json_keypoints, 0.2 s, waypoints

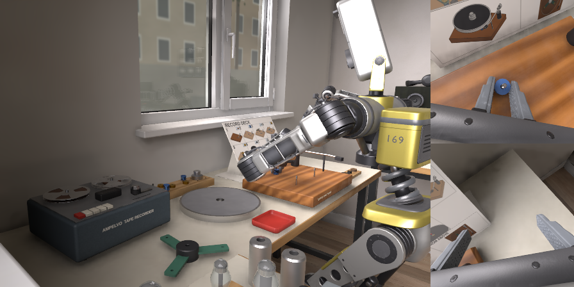R 549 -404 952, 54 -14 -83, -24 -97 0, 110. L 459 -38 789, 50 -32 -81, -54 -84 0, 25. Base. Camera -435 1052 1172, 76 -62 -19, -63 -77 1
{"right": {"points": [483.4, -388.0, 1051.0, 564.3, -341.2, 951.6, 532.8, -467.3, 951.5]}, "left": {"points": [399.2, 0.2, 886.4, 446.7, -56.5, 789.3, 470.7, -18.8, 789.3]}, "base": [0.0, 0.0, 0.000]}

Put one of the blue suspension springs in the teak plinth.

{"right": {"points": [483.5, -388.0, 1051.0, 564.4, -341.2, 951.5, 532.8, -467.3, 951.4]}, "left": {"points": [399.0, 0.2, 885.4, 443.9, -60.7, 788.3, 473.1, -14.7, 788.3]}, "base": [-0.2, 0.0, 0.000]}
